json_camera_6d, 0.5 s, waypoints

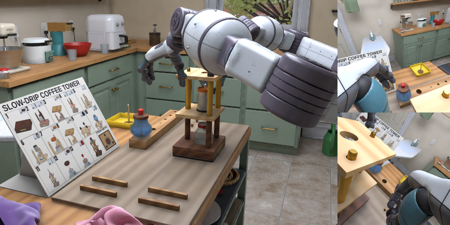R 173 -100 1486, 0 95 30, -99 -4 11, 13, tips 22 40 153, 34 74 155, 8 73 154. L -10 -108 1245, 15 75 64, 91 14 -38, 94, tips 21 -1 153, 33 -115 154, 9 -115 154. Base. Camera 559, 0 -96 -30
{"right": {"position": [0.173, -0.100, 1.486], "rotation": [-0.116, 0.297, -0.948, -0.993, -0.039, 0.109], "gripper": 0.013, "thumb": [0.022, 0.040, 0.153], "index": [0.034, 0.074, 0.155], "middle": [0.008, 0.073, 0.154]}, "left": {"position": [-0.010, -0.108, 1.245], "rotation": [0.378, -0.642, 0.667, 0.914, 0.143, -0.381], "gripper": 0.094, "thumb": [0.021, -0.001, 0.153], "index": [0.033, -0.115, 0.154], "middle": [0.009, -0.115, 0.154]}, "base": [0.000, 0.000, 0.000]}

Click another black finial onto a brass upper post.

{"right": {"position": [0.189, -0.191, 1.403], "rotation": [-0.184, 0.295, -0.938, -0.983, -0.056, 0.175], "gripper": 0.000, "thumb": [0.022, 0.048, 0.151], "index": [0.033, 0.069, 0.153], "middle": [0.009, 0.071, 0.153]}, "left": {"position": [-0.079, -0.026, 1.305], "rotation": [0.260, -0.825, 0.501, 0.945, 0.111, -0.307], "gripper": 0.094, "thumb": [0.021, -0.001, 0.153], "index": [0.033, -0.115, 0.154], "middle": [0.009, -0.116, 0.154]}, "base": [0.000, 0.000, 0.000]}
